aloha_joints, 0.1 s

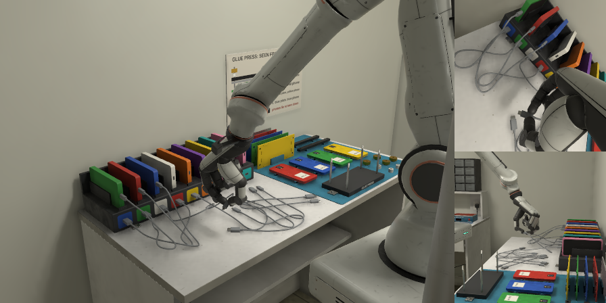R joints -22 8 130 -39 24 28, 507 148 75, -15 -20 -97, 96 22 -19, 0, tips 25 52 154, 26 80 156, 9 64 89, -15 61 79, -31 59 72. Torso joints 518. Base. Camera -317 684 572, 79 -51 -34, -55 -84 -2
[-0.386, 0.133, 2.269, -0.684, 0.414, 0.492, 0.00, 0.025, 0.052, 0.154, 0.026, 0.080, 0.156, 0.009, 0.064, 0.089, -0.015, 0.061, 0.079, -0.031, 0.059, 0.072, 0.518, 0.000, 0.000, 0.000]

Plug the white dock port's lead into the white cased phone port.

[-0.370, 0.180, 2.152, -0.523, 0.610, 0.385, 0.00, 0.026, 0.058, 0.152, 0.027, 0.075, 0.153, 0.009, 0.063, 0.090, -0.015, 0.062, 0.079, -0.030, 0.059, 0.072, 0.518, 0.000, 0.000, 0.000]
